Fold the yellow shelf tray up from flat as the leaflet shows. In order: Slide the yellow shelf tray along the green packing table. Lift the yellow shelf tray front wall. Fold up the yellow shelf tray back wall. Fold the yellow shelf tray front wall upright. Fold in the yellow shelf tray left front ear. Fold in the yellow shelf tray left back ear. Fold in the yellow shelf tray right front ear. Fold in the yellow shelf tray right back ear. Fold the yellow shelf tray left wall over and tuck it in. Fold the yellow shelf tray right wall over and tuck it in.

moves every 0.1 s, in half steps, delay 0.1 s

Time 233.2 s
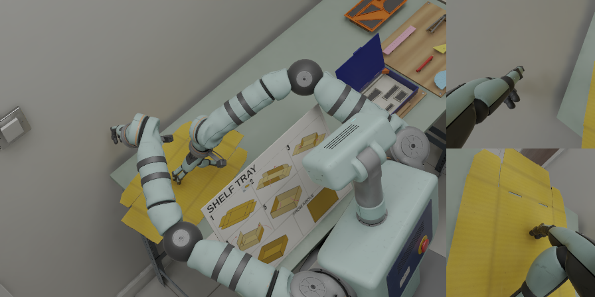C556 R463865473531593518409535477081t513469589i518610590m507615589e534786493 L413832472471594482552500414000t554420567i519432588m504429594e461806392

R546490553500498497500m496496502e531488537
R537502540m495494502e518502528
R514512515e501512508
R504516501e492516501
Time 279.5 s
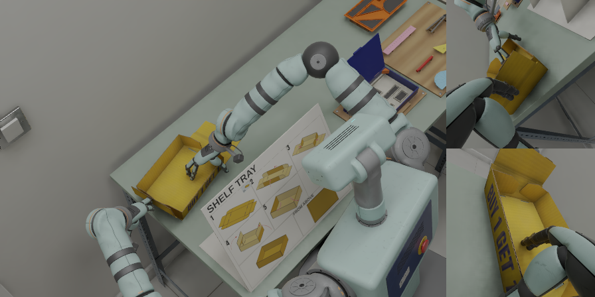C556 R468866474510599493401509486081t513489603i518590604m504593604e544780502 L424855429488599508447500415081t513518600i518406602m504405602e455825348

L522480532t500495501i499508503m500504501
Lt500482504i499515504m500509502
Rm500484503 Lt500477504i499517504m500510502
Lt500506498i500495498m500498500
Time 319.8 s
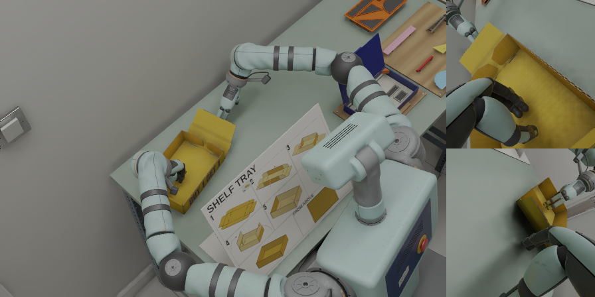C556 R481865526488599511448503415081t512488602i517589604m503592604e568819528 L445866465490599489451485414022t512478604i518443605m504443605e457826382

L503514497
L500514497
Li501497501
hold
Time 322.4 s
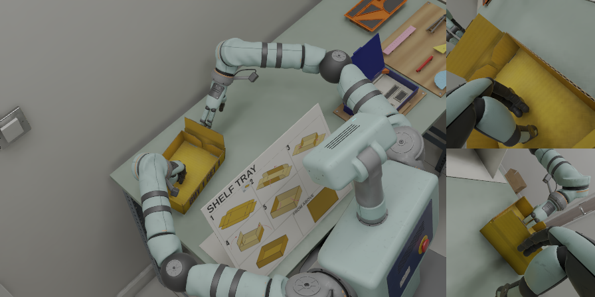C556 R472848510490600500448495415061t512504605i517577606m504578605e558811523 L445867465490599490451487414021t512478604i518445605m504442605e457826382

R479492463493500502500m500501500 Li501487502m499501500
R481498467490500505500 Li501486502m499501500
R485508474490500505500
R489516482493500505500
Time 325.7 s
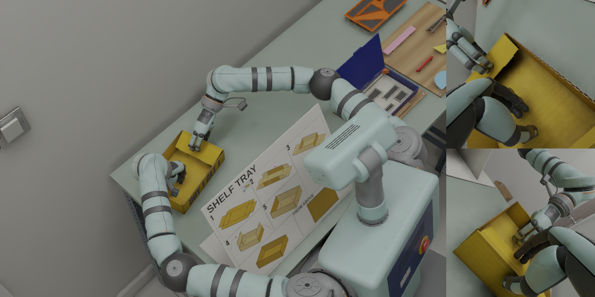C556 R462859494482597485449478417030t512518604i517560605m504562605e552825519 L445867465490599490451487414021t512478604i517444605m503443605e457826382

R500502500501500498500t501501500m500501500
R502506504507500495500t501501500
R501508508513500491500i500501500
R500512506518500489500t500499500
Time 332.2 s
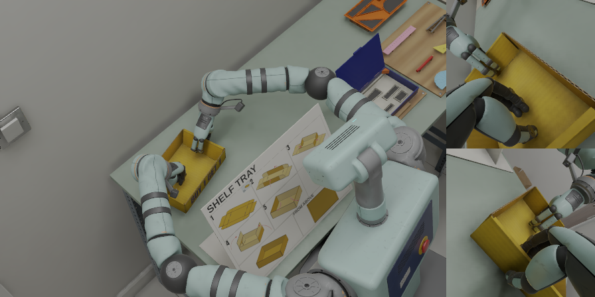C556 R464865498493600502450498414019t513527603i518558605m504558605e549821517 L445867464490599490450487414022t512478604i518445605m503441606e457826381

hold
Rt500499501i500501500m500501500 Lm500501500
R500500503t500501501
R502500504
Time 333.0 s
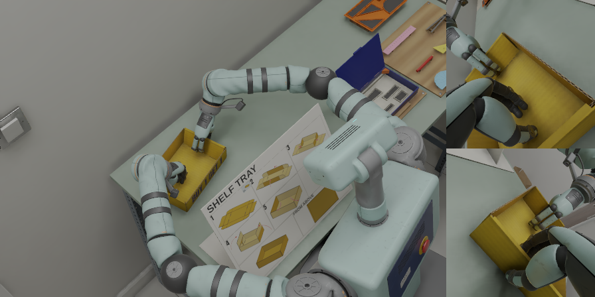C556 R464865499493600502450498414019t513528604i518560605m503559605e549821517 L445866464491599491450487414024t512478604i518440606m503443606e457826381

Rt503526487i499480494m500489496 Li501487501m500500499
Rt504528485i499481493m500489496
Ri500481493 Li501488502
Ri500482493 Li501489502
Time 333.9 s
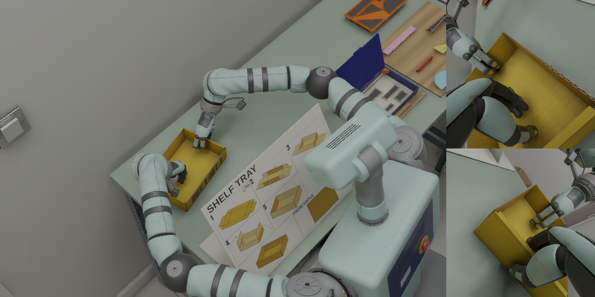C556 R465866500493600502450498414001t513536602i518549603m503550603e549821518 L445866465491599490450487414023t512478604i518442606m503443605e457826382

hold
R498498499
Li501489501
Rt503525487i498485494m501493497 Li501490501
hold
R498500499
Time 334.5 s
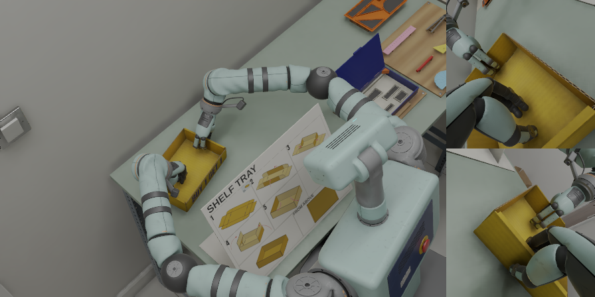C556 R465866500493600502450498414001t513536602i518550603m503550603e549821518 L445866465491599491450487414023t512478604i518441606m503443605e457826381

Li501491501
Li501492501
hold
Rt503519490i501488495m500494497 Li501493502
Rt501507497i501496498m500498499
Rt500499500i500501500m500501500 Li501493502
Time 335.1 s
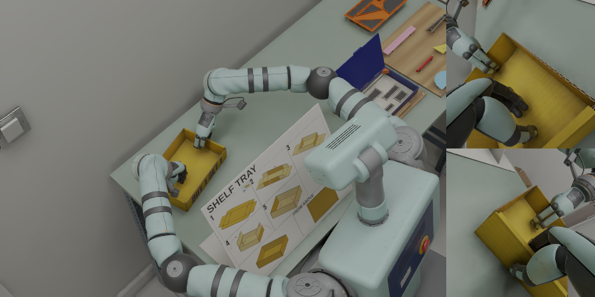C556 R465866500493600502450498413001t512537603i515550604m503550603e549821518 L445867465491599491450487414023t512478604i518442606m503443605e457826382

Rt500499500i500501500m500501500 Li501493501
Rt500498500i499502500m500502500 Li500494501
Rt500498500i499502500m500502500
Rt500493500i500505500m500505500
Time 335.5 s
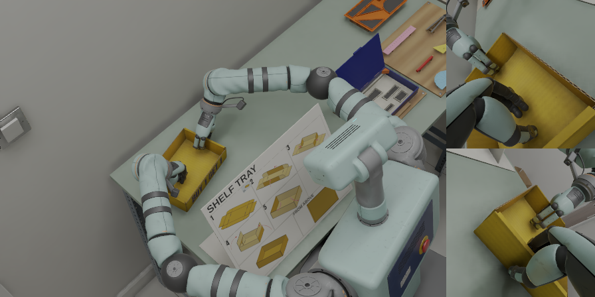C556 R465866500493600502450498414006t513534603i515552604m503552603e549821518 L445867465491599491450487414023t512478604i518442605m503443605e457826382

Rt500489501i501507501m500506501
Ri502505501m500504501 Li501495501
Ri502501501m500501501
R498498499i502498501m500499501
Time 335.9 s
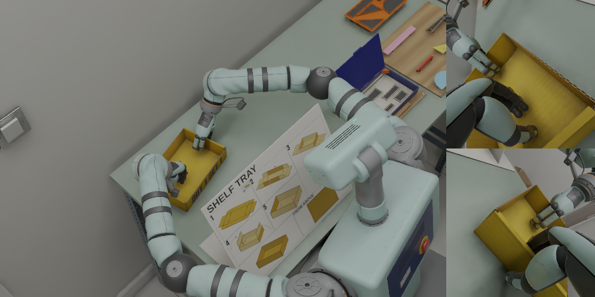C556 R465866500493600502450498414021t512524604i516558605m503558604e549821518 L445867465491599491450487414023t512478604i518442605m503443605e457826382

R497492495495500503500 Li500496502
R498486490489500506500i501499500
R499484492486500507500
R498486496486500507500
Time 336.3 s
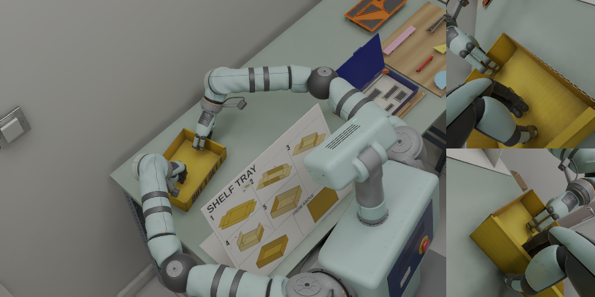C556 R465864498490599497450492414021t512523604i518556605m503557605e550822518 L445866465491599491450487414022t512478604i518443606m503443605e457826382

R498492499490500505500 Li501496501
R498498499
hold
hold
hold
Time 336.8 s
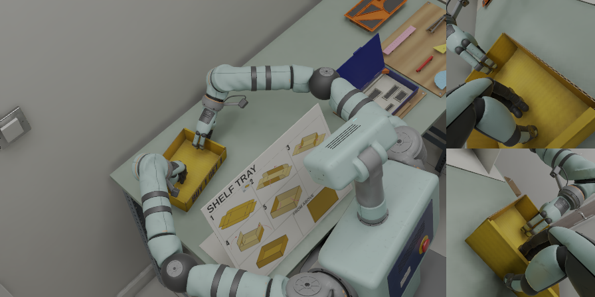C556 R464862498487599491450486414021t512523604i518556605m503557605e551824519 L445867465491599491450487414022t512478604i518443606m503443605e457826382

hold
R497500497
hold
R498498496 Li500497501
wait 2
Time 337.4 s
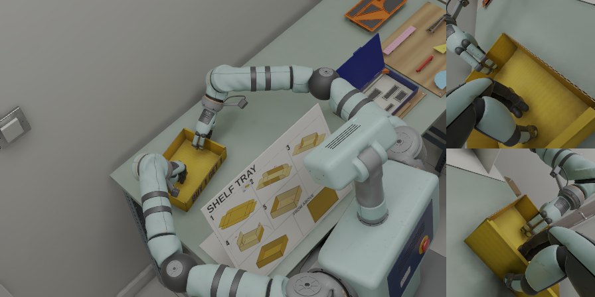C556 R464862498487599491450486414021t512523604i518556605m503557605e551824519 L445867465491599491450487414022t512478604i518443606m503443605e457826382

hold
R500476503
R502452507503500500500
R502452504
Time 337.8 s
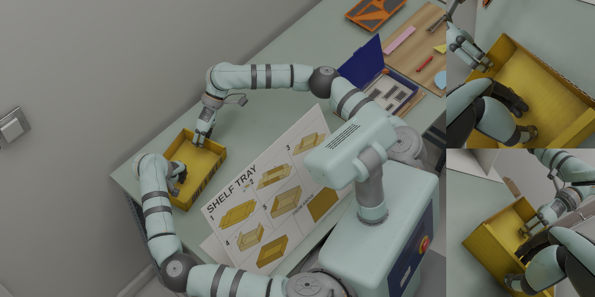C556 R465859499487599491450486414021t512523604i518556605m503557605e551822519 L445867465491599491450487414022t512478604i518443606m503443605e457826382

R502464504
R508484512
R514502520
R511512515 Li501498500
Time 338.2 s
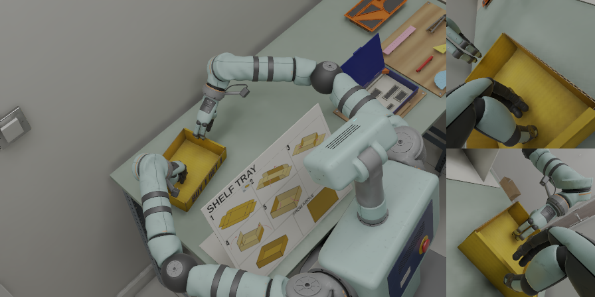C556 R466853501487599492450487414021t512523604i518556605m503557605e552819520 L445867465491599491450487414022t512478604i518443606m503443605e457826382

R502516504
R497516497
R498516496
R497516497
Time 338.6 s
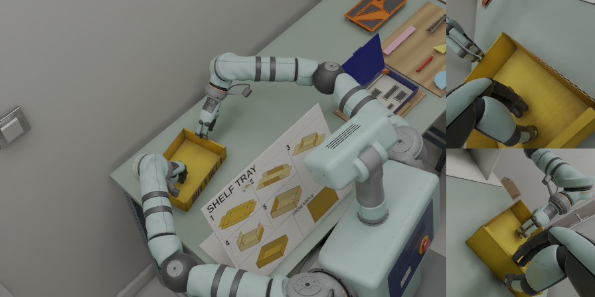C556 R467855502486599492450486414021t512523604i518556605m503557605e554820521 L445867465491599490450487414022t512478604i518442605m503443605e457827382

hold
Ri500502501 Li500499502
hold
Li500500502
Ri501503502
R498514499t500496500i501507502m500504500 L494520492t500503500i501496501m500497500
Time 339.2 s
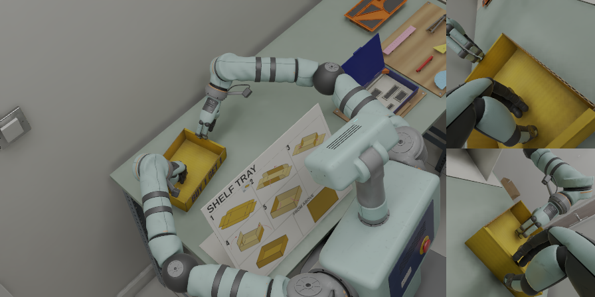C556 R467855502486599491450485414021t512523604i517556604m503557605e554821521 L446867465491599491451487414022t512478604i517443605m503443605e457827382

R497506500t500490500i501514501m500509500 L494508495t500509500i501489500m500491500
R499496502t500486500i501521500m500514500 L495492496t500514500i501481500m500487500
R502472501i501523499 L500462500i501480499
R506440505i500507499 L506428505i500482499
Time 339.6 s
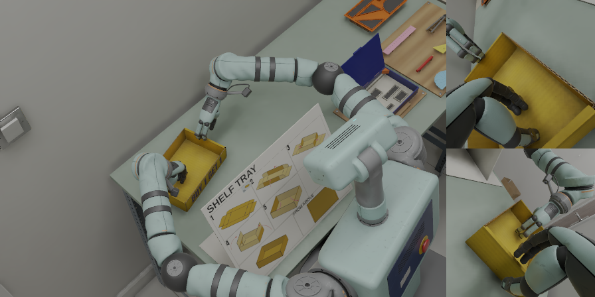C556 R467855503487599491450486414038t512515604i518566606m503564605e554820521 L445866465490599489450486414036t512485605i518437606m503436605e457826382

R518424513i499498500m500502500 L510404501i500499499
R524424524i499494500e497478497 L505398491i499505500
R522438527e493490496 L494406474i499507500
R516458524i500498500 L484418457
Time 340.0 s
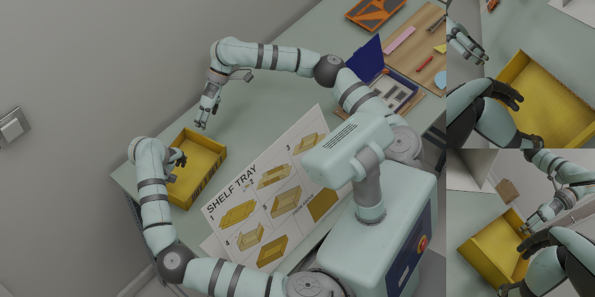C556 R470840506487599492450487414051t512508604i518573605m503571605e555814522 L445847465489599489450485414052t512492604i518425605m503430605e457815383

R508474518 L481440455i500502500
R508484509 L484462460
L493480475
R503496500
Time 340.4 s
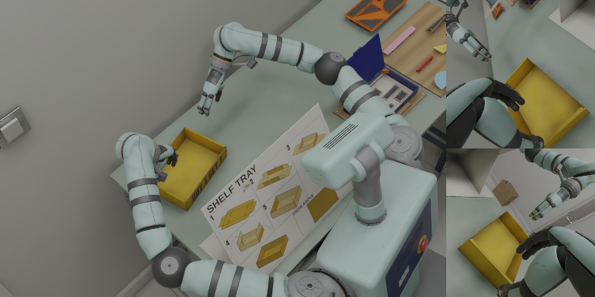C556 R472834511487599492450487414050t512508604i518571605m503571605e556812522 L441834456490599489450485414050t512492604i518429605m503430605e456808377

hold
hold
hold
hold
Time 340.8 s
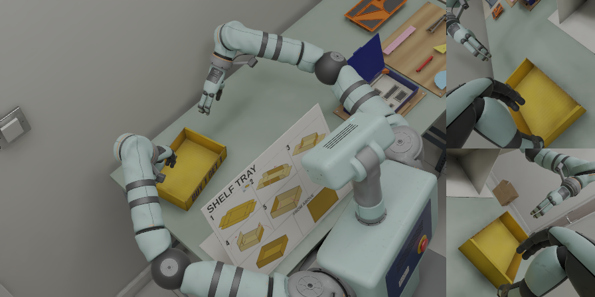C556 R472834511487599492450487414050t512508604i518571605m503571605e556811522 L441833456490599489450485414050t512492604i518429605m503430605e456808376

R505498497 L504498498
L505498497
R504498498
hold
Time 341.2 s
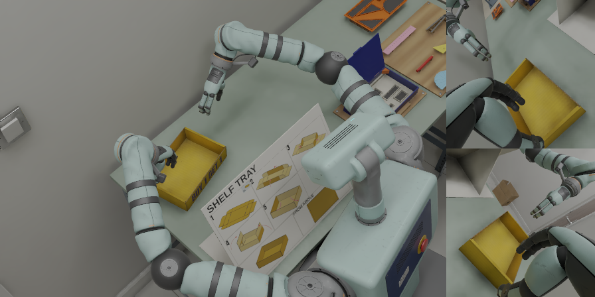C556 R472833511487599492450487414050t512508604i518571605m503571605e556811522 L442833455490599489450485415050t512492604i518429605m503430605e455808376

hold
hold
R503498497
hold
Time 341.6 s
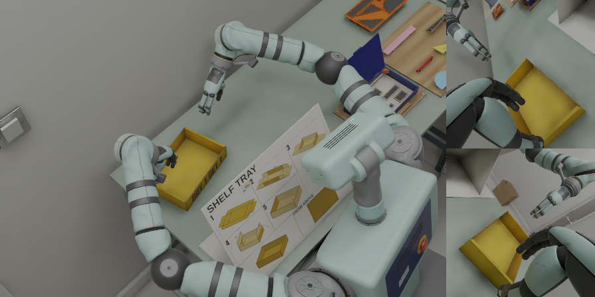C556 R472833511487599492450487414050t512508604i518571605m503571605e556811522 L442833455490599489450485414050t512492604i518429605m503430605e455808376

hold
hold
hold
hold
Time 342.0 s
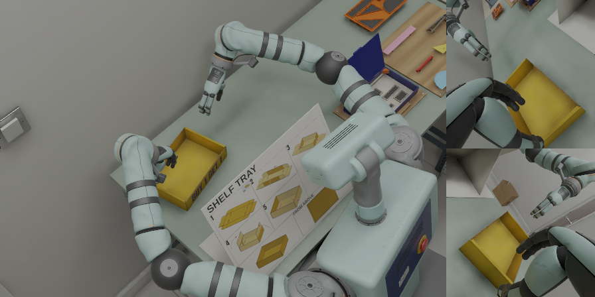C556 R472833511487599492450487414050t512508604i518571605m503571605e556811522 L442833455490599489450485414050t512492604i518429605m503430605e455808376

done
